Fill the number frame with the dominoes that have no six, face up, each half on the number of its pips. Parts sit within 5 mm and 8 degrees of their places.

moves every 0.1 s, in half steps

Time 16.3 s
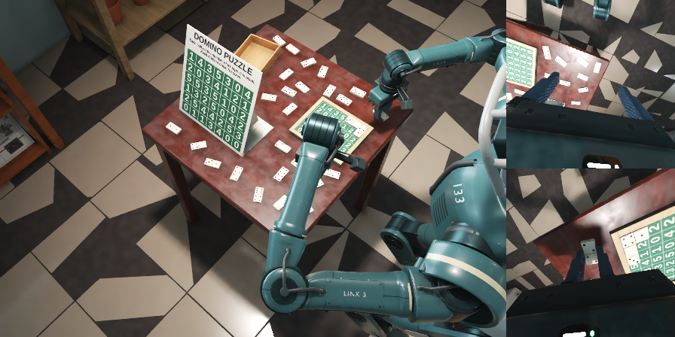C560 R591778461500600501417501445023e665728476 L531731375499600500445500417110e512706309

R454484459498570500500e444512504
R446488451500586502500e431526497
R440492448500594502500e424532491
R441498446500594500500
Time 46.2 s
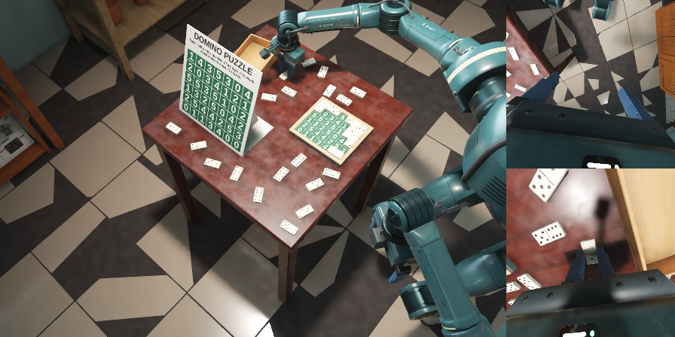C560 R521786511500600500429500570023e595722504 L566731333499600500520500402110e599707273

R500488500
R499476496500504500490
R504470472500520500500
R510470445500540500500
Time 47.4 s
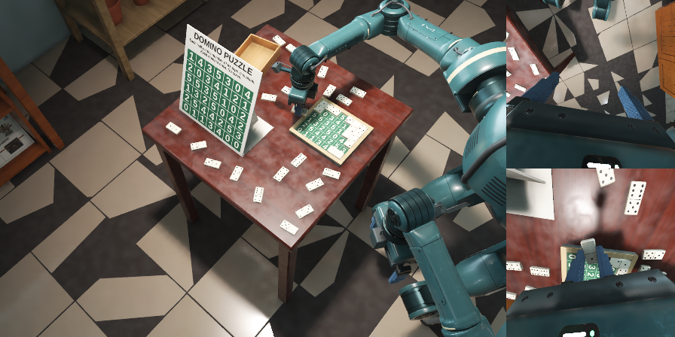C560 R530776462499600500541500591023e594723504 L566731333499600500520500402110e599707273

R520510412498566500500
R513512435500548500500
R508510465500526498500
hold
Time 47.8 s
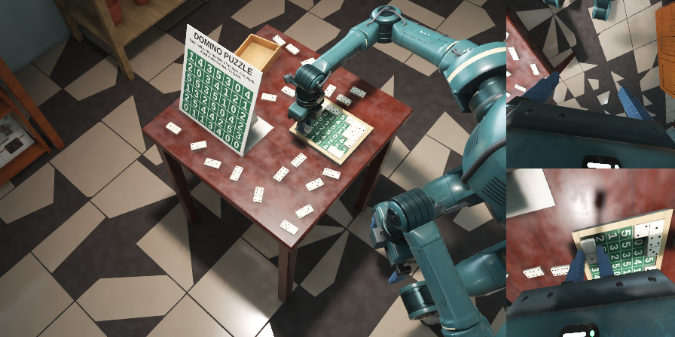C560 R533778451500600500566500575023e589726500 L566731333499600500520500402110e599707273

R500500500498502500500
hold
hold
R500506500
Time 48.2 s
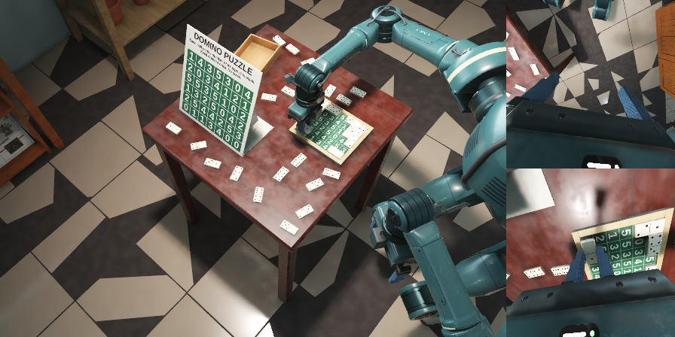C560 R533778451500600500566500575023e589726500 L566731333499600500520500402110e599707273

R500512500
R500518500
R500520500
R496516499
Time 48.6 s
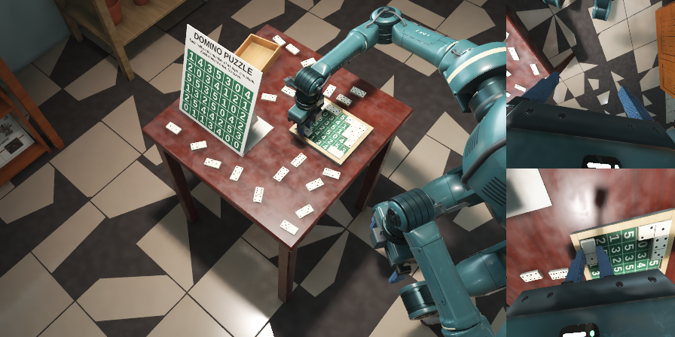C560 R533782451500600500566500575023e589727500 L566731333499600500520500402110e599707273

R492508500
hold
R496500499500500500515
R496500499500500502511
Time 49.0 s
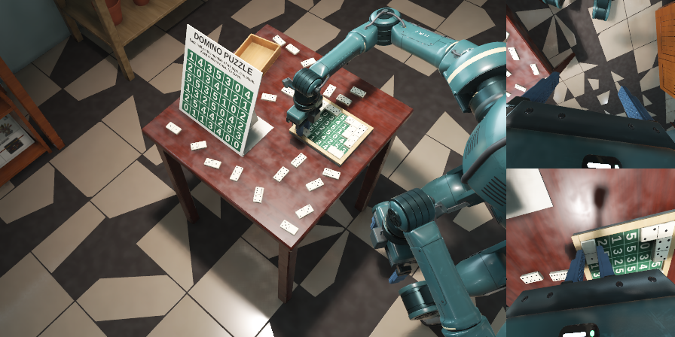C560 R532783451500600499566500575028e589727499 L566731333499600500520500402110e599707273

hold
hold
R502498500
R502488500
R497478505
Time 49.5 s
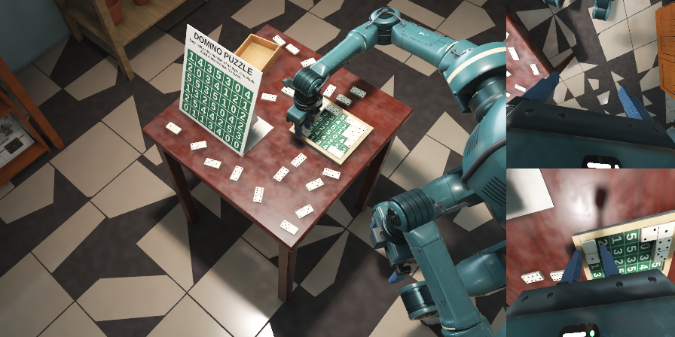C560 R532782451499600499566501575034e589727499 L566731333499600500520500402110e599707273

R480474526500490500500
R459476554500480500500
R440484583502468500500
R428494601502462500500
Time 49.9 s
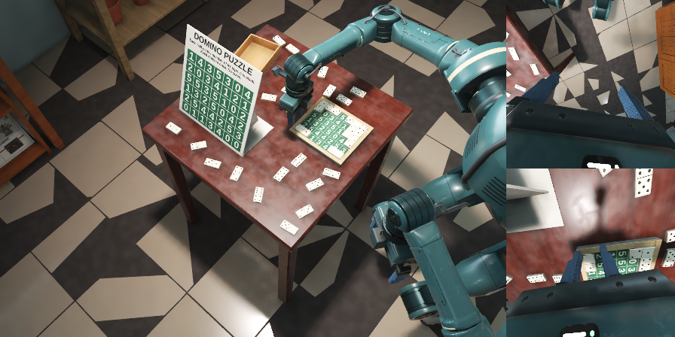C560 R524777461500600499555501583034e589725499 L566731333499600500520500402110e599707273

R422506609500458500500
R423516606500460500500
R437522586502466500500
R455526564502474500500
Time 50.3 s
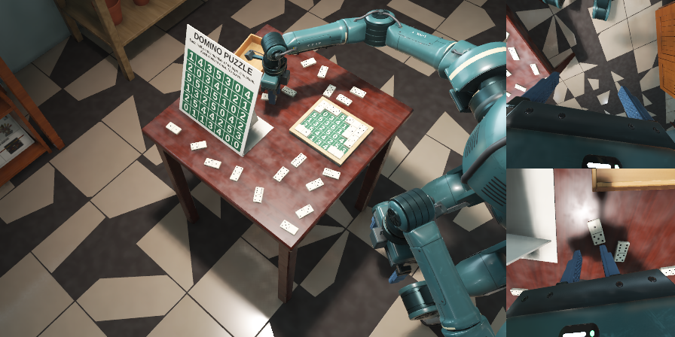C560 R509779482500600499531501595034e583725495 L566731333499600500520500402110e599707273

R476518535
R491508512502496502500
hold
hold
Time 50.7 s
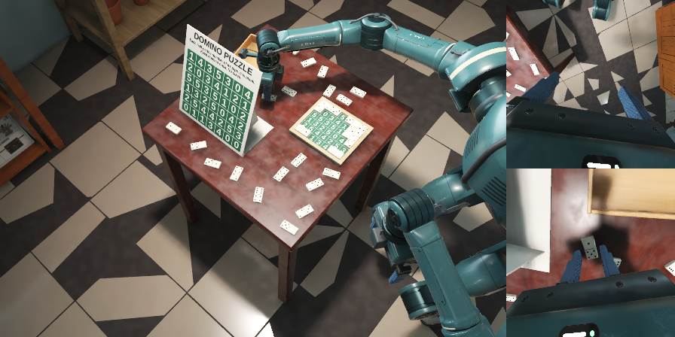C560 R506782487500600499524501597034e581725493 L566731333499600500520500402110e599707273

R500512500
R500522500
R500524498
R500516498500500500482
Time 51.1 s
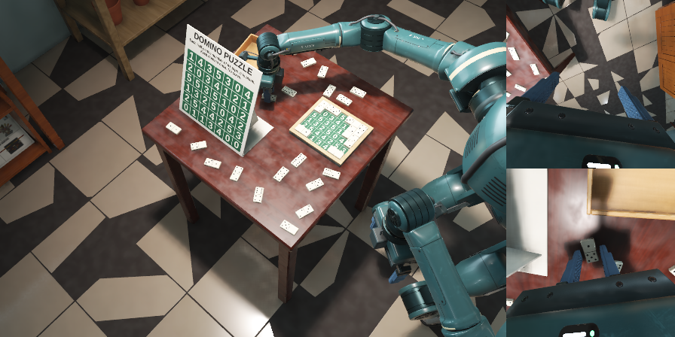C560 R506785487500600499525501597034e581727492 L566731333499600500520500402110e599707273

R498508500
R498502500
hold
hold
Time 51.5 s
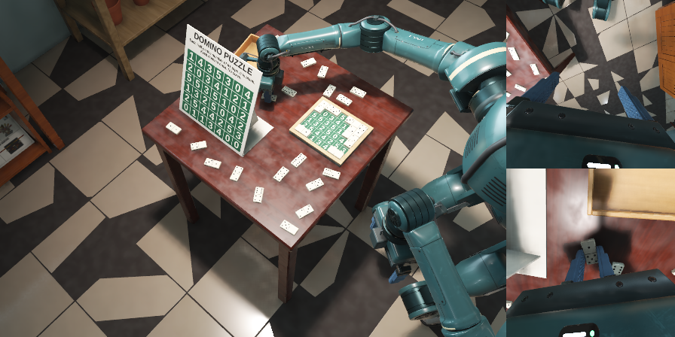C560 R506786487500600499525501597023e581727492 L566731333499600500520500402110e599707273

R500488500
R505478497500496500490
R524468483500476500500
R551468466500452500500
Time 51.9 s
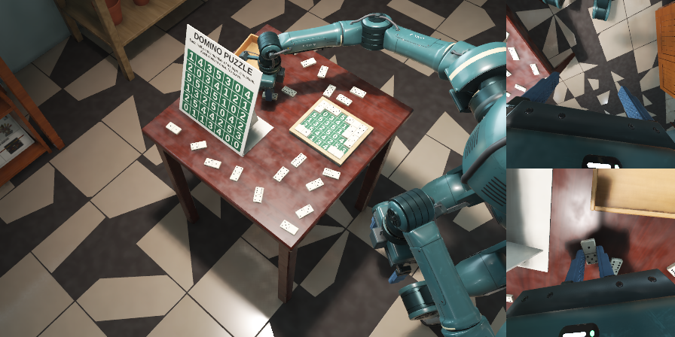C560 R508782485500600500518500598023e583726494 L566731333499600500520500402110e599707273

R577470448500428500500
R597476436500412498500
R606486432498404498500
R604494431498406498500
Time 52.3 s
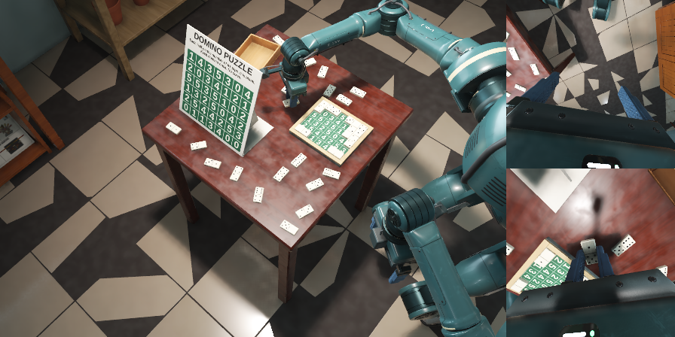C560 R526777473499600500460499592023e595722504 L566731333499600500520500402110e599707273

R585504443498422498500
R563512459498442498500
R533510479498468498500
R512504492
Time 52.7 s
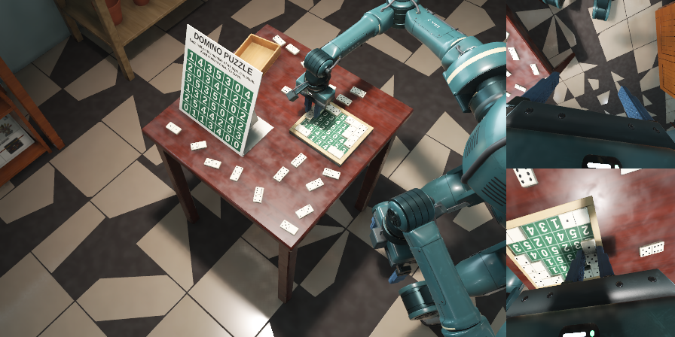C560 R540778464500600500425500566023e600719508 L566731333499600500520500402110e599707273

hold
hold
R498506500
R498512500
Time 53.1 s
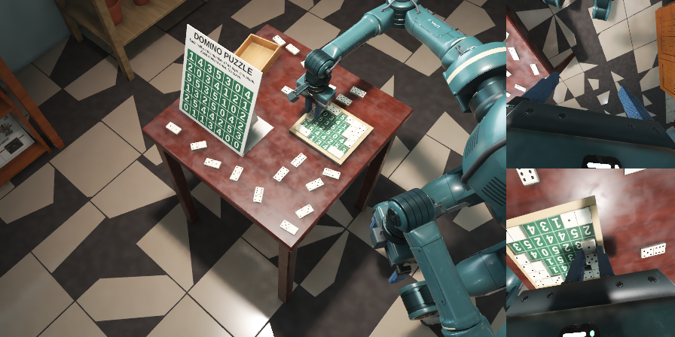C560 R540779463500600500425500566023e600720508 L566731333499600500520500402110e599707273

R500518500
R502520500
R501514504
R500506508
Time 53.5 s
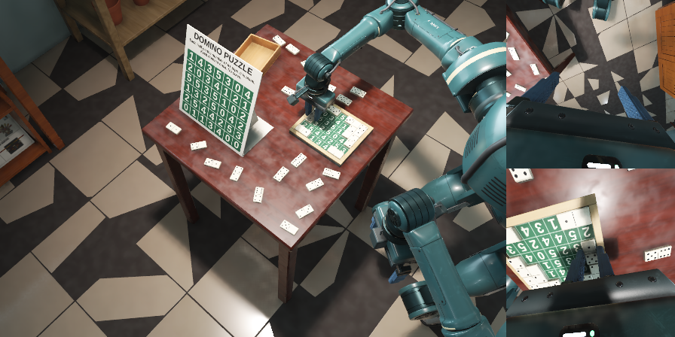C560 R540783464500600500425500566023e600720507 L566731333499600500520500402110e599707273

hold
R500500502500500500514
R500500502500500500511
hold
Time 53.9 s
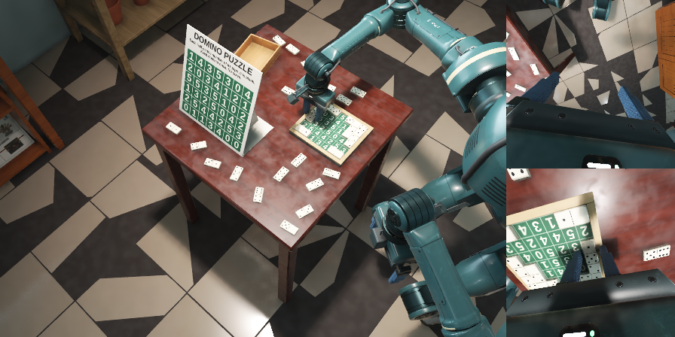C560 R540783465500600500425500566034e601720508 L566731333499600500520500402110e599707273

hold
hold
R500490500
R499478494
R500472465502506500500
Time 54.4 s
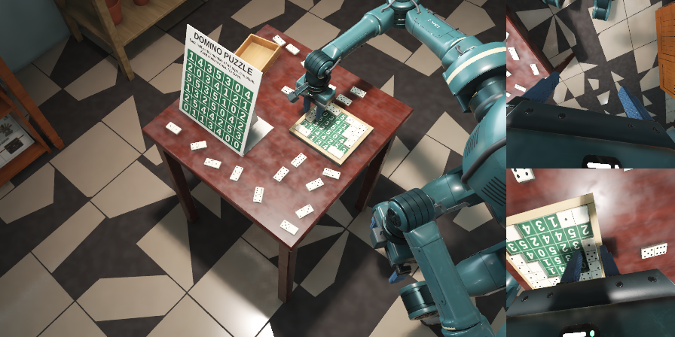C560 R540780464500600500425500566034e601720508 L566731333499600500520500402110e599707273

R499476430500512500500
R497482397500520500500e443524462
R496488374500524500500e424528444
R498498364500526500500
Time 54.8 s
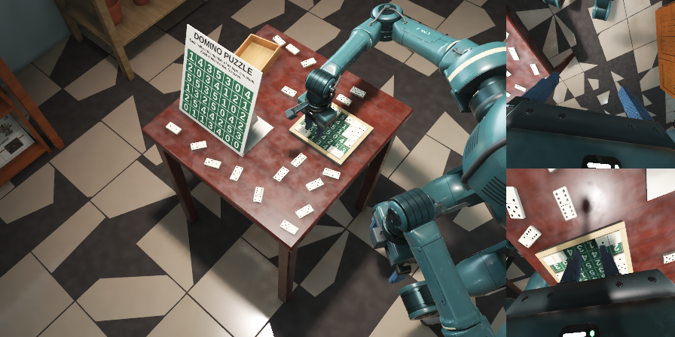C560 R539776441500600500435500576034e589724500 L566731333499600500520500402110e599707273

R498504364500526500500
R498510362500526500500
R497516366500526500500
R500524391498522500500
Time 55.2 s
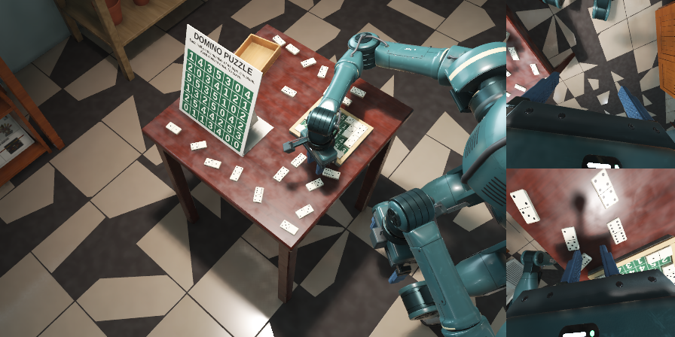C560 R538779413500600500451500587034e573732481 L566731333499600500520500402110e599707273

R501524424498514500500
R499516459500508500500
hold
hold
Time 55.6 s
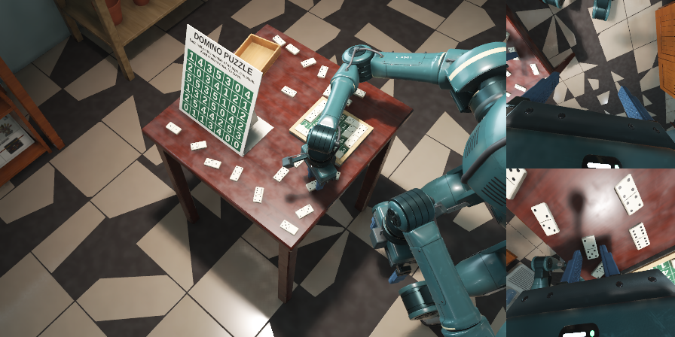C560 R538782406500600501456500590034e569736473 L566731333499600500520500402110e599707273

hold
hold
R500512500
R500524500500498500500
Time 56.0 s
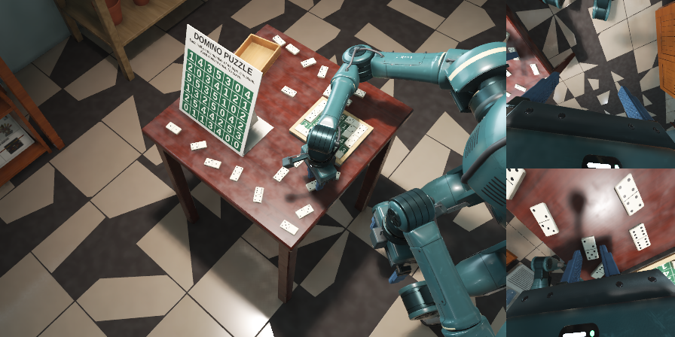C560 R538783406500600500455500589034e570736473 L566731333499600500520500402110e599707273

R500524500
R500516500500500500482
hold
hold
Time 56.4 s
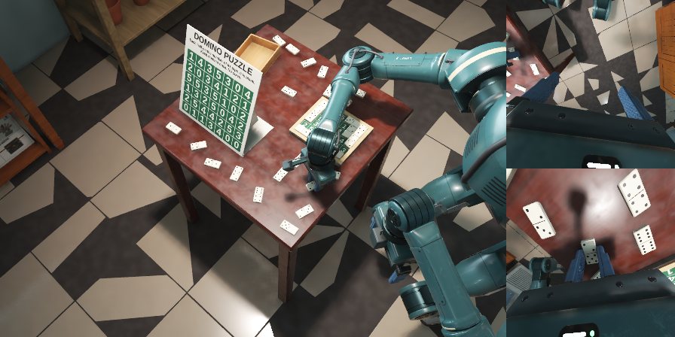C560 R538786406500600500455500589024e570737473 L566731333499600500520500402110e599707273

hold
R500498500
R500488500
R499476504500502500490
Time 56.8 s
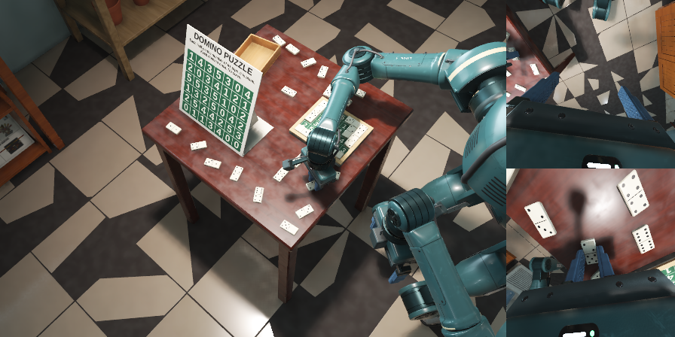C560 R538785406500600500455500589023e570737473 L566731333499600500520500402110e599707273

R498468528500518500500
R497468557500540500500
R497474587500560500500
R495478605500572500500
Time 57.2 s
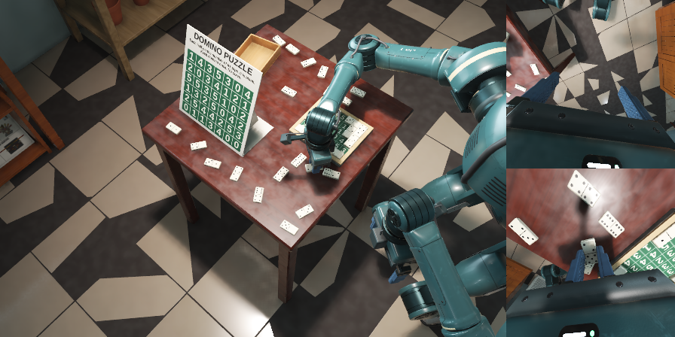C560 R538779419500600500486500599023e574734481 L566731333499600500520500402110e599707273

R493484613500578500500
R494488616500580500500
R494496616500578500500
R495502612500576498500
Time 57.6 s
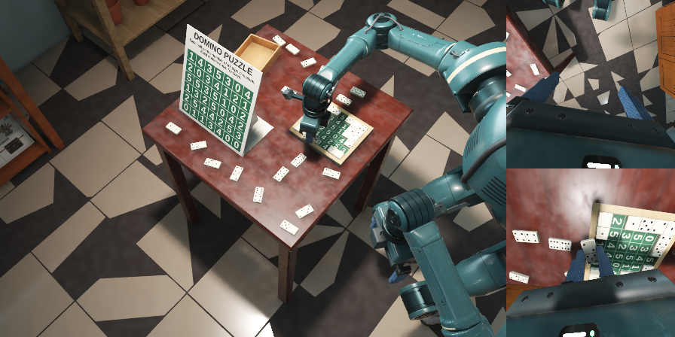C560 R537777443500600500542501591023e586729496 L566731333499600500520500402110e599707273

R498510592500562498500
R497512567500546500500
R498510536502524500500
hold
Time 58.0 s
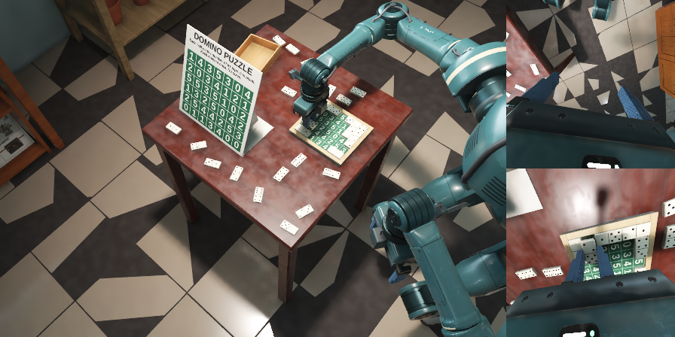C560 R536779455500600500566500575023e594725503 L566731333499600500520500402110e599707273

hold
hold
R500506498
R500510498
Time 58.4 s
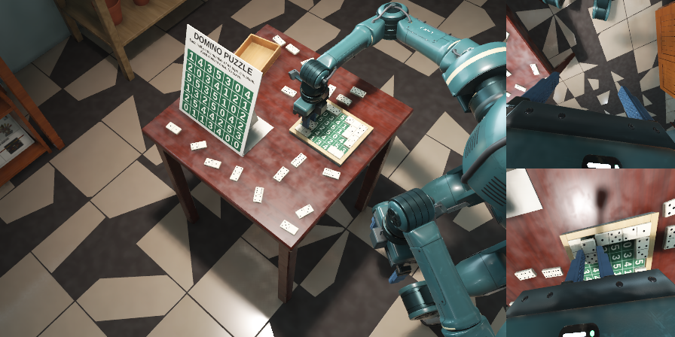C560 R536779455500600500566500575023e594726503 L566731333499600500520500402110e599707273

R500514498
R500514500
R496510501
R494506501
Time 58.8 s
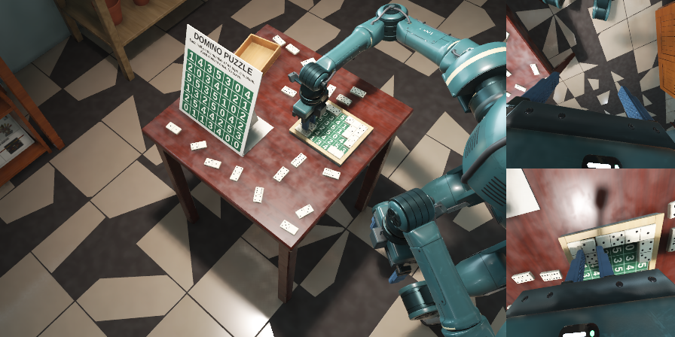C560 R536782455500600500566500575023e594726503 L566731333499600500520500402110e599707273

hold
R498500500500500500515
R498500500500500500511
R498502500
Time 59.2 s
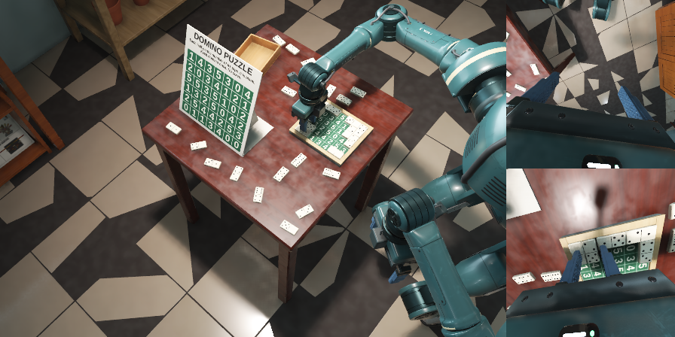C560 R536782455500600500566500575034e593727502 L566731333499600500520500402110e599707273

hold
R500500500
R500490500
R499478496
R493474468
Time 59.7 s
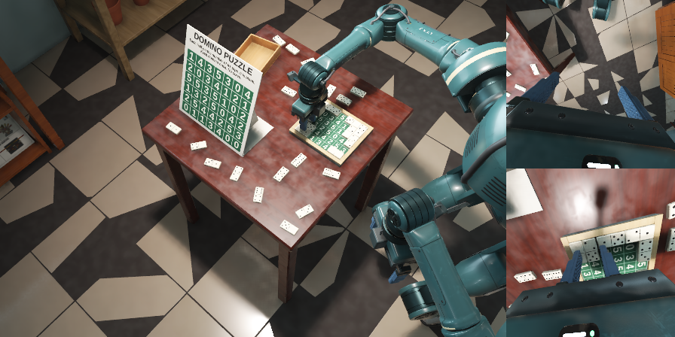C560 R535780455500600500566500575034e593726502 L566731333499600500520500402110e599707273

R488478436500498500500
R481484403500496500500e439520445
R475488382500496500500e427522426
R476494371500496500500
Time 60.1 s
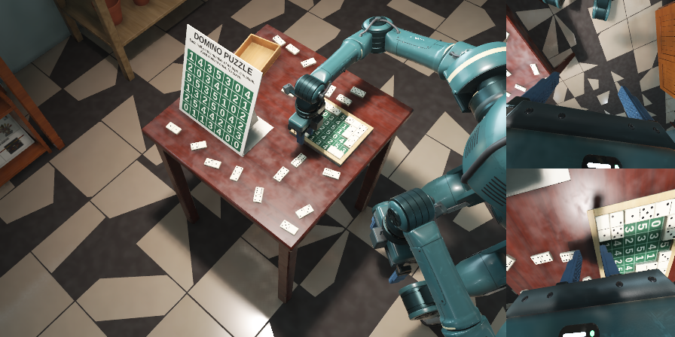C560 R531776437500600500564500577034e581730491 L566731333499600500520500402110e599706273

R476500370500494500500
R476502371500494502500
R476504371500496502500
R476508371500496500500
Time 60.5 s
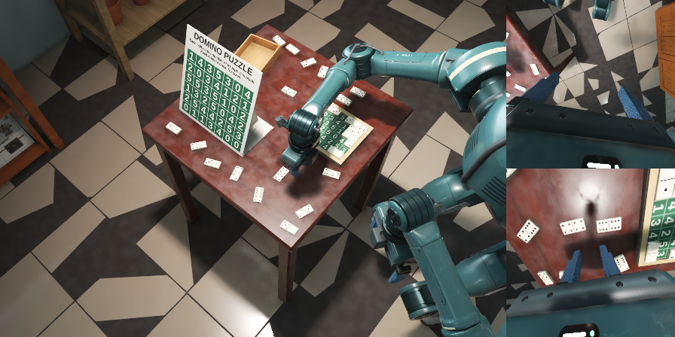C560 R526776409500600500561500579034e568734470 L566731333499600500520500402110e599707273

R474510371500494500500
R476514371498494502500
R477518376
R480520399500496502500
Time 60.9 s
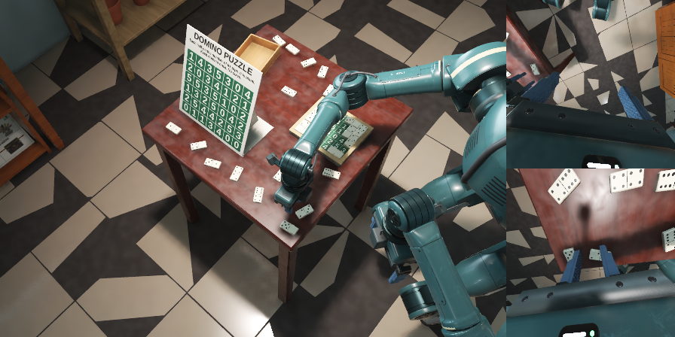C560 R521779383500600500559500581034e561734445 L566731333499600500520500402110e599707273

R486520427
R490514461
hold
hold
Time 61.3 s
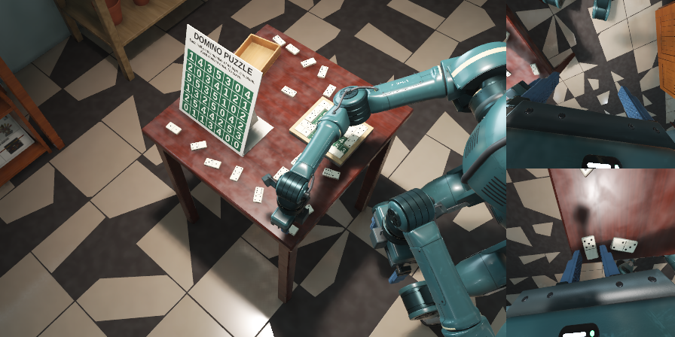C560 R518782372500600500557500582034e560733434 L566731333499600500520500402110e599707273

hold
R500512500
R500522500
R500524500
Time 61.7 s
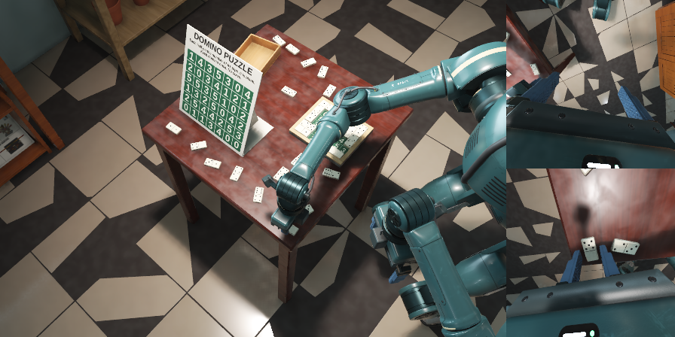C560 R518784373500600500557500582034e561734434 L566731333499600500520500402110e599707273

R500516500500500500482
hold
hold
hold
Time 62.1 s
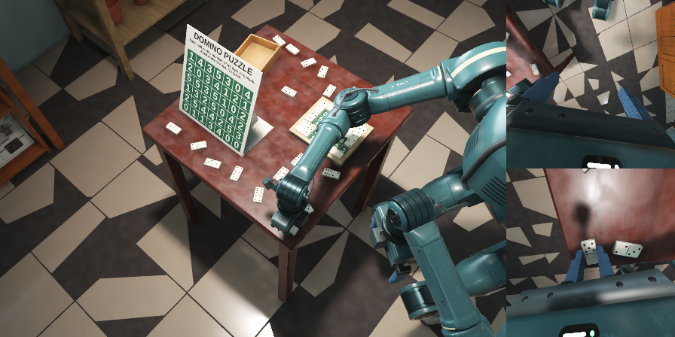C560 R518786373500600500557500582023e561735434 L566731333499600500520500402110e599707273

hold
R500488500
R501476504500496500490
R510470529500486500500
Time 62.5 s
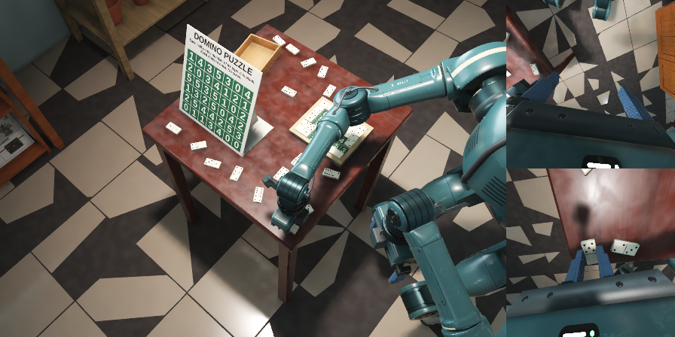C560 R519783373500600500556500583023e560734435 L566731333499600500520500402110e599707273

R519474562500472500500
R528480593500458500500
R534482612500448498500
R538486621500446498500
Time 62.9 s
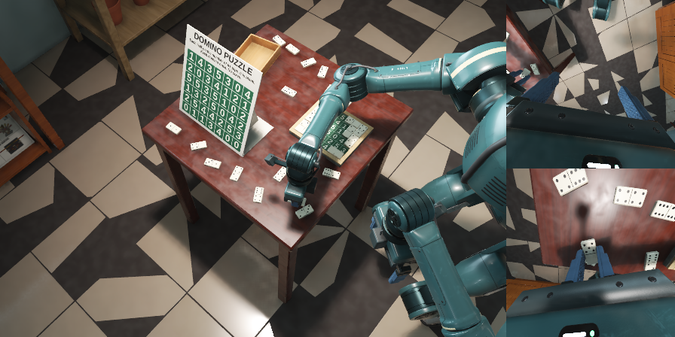C560 R525778393499600500527501596023e562734454 L566731333499600500520500402110e599707273

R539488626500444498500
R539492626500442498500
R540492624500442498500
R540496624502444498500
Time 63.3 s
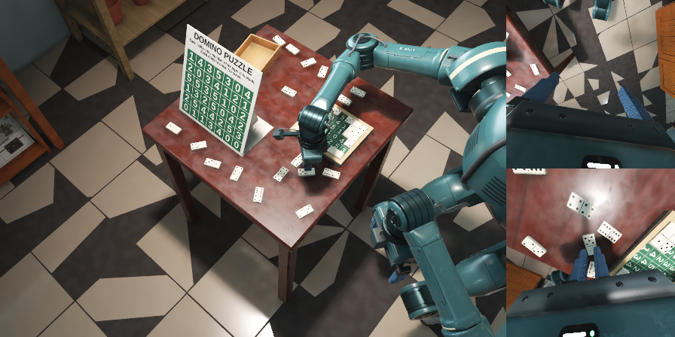C560 R534777419499600500486500599013e572731479 L566731333499600500520500402110e599707273

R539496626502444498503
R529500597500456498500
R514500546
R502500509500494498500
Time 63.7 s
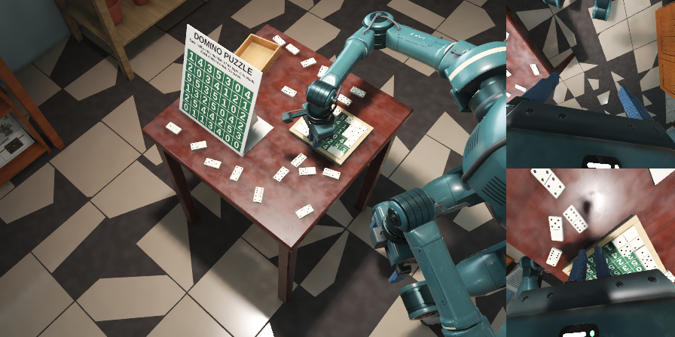C560 R539776435500600500462500593016e584727495 L566731333499600500520500402110e599707273

hold
R500500500
hold
R500500498500500500518
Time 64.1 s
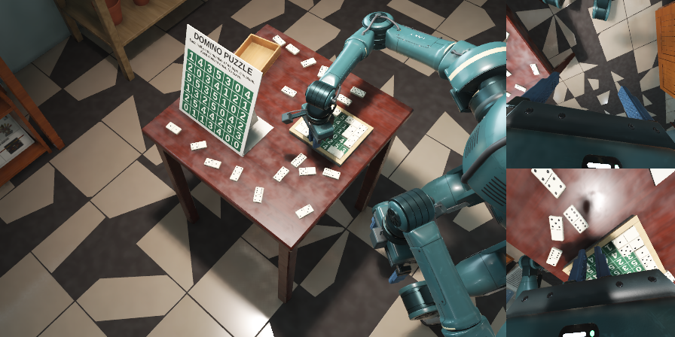C560 R539776435500600500462500592017e583727495 L566731333499600500520500402110e599707273

R496496483500508500500
R488494462500520500500
R483502441500532500500
R479518428500538500500
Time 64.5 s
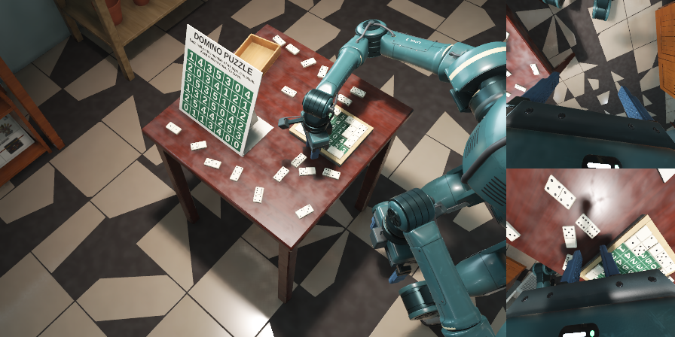C560 R536776426500600500478500598034e579729489 L566731333499600500520500402110e599707273

R482528434500534500500
R487532450500526500500
R492522474500516502500
R496510489
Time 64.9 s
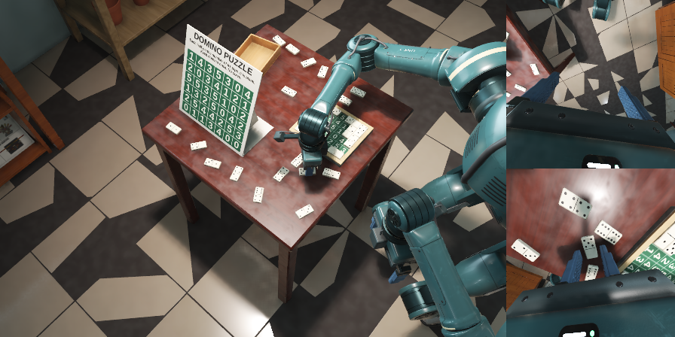C560 R533782417500600500494500600034e573733480 L566731333499600500520500402110e599707273

hold
hold
R502512500
R500524500
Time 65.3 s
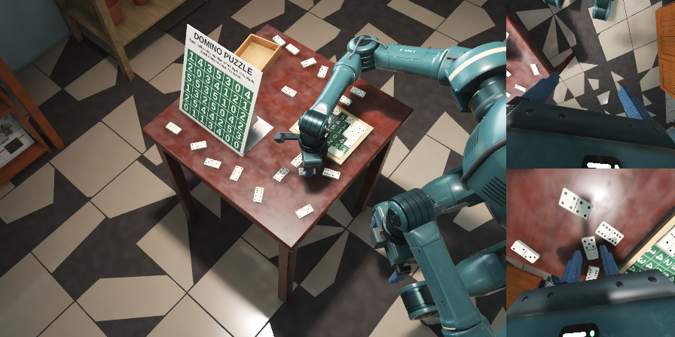C560 R534783417500600500494500600034e573733480 L566731333499600500520500402110e599707273

R500524500500500498500
R500516500500500500482
hold
hold
